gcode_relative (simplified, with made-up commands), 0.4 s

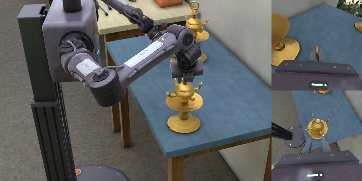R 474 -215 1094, 3 57 -82, 100 3 6, 33. L 482 377 882, 64 -46 -62, -58 -81 -1, 6. Base. Camera 307 -1537 1910, -1 84 -54, 100 -1 -4

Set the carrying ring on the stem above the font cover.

T1 G91 G1 X0.2 Y-0.3 Z-0.2
T2 G91 G1 X5.4 Y-80.7 Z39.2 A-0.1 B0.1 C-1.4 S0.0
